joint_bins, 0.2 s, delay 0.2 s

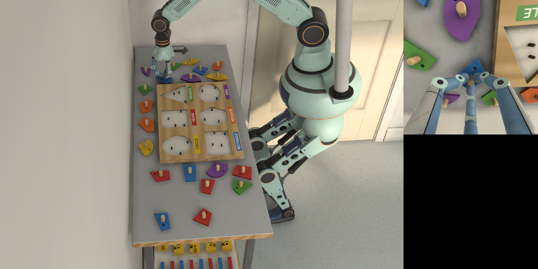R joints 10 39 85 3 45 -67, 535 -103 787, 0 0 -100, 57 82 0, 9, tips 0 -12 146, 11 6 146, -11 6 146. Torso joints 198. Base. Camera 568 1567 1952, -9 -74 -67, -99 11 1

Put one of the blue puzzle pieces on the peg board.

122 118 138 125 127 116 0 128 128 128 128 128 128 128 128 128 128 128 128 128
